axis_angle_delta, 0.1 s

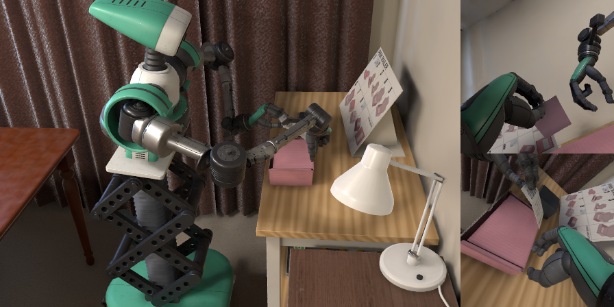R 539 13 919, 0 1 -100, 4 100 1, 29, tips 15 25 124, 24 69 125, 6 69 126, -10 40 66, -22 39 60. L 444 148 962, 94 -24 -24, -25 1 -97, 0, tips 16 -38 123, 23 -51 125, 7 -49 124, -10 -40 60, -21 -39 55. Base. Camera 514 -1415 1798, -15 84 -52, 99 14 -5

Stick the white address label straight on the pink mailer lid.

right position: -0.7 -3.1 1.1; rotation: -0.24 0.79 0.57 0.9; gripper: 2.9; thumb: 0.0 0.0 0.0; index: 0.0 0.0 0.0; middle: 0.0 0.0 0.0; ring: 0.0 0.0 0.0; little: 0.0 0.0 0.0
left position: 1.3 -2.8 -0.4; rotation: -0.24 -0.92 0.32 0.7; thumb: 0.0 -0.9 -0.3; index: -0.1 0.6 -0.2; middle: -0.1 0.4 -0.2; ring: 0.0 -0.1 -0.3; little: 0.0 -0.1 -0.2
base: 0.0 0.0 0.0
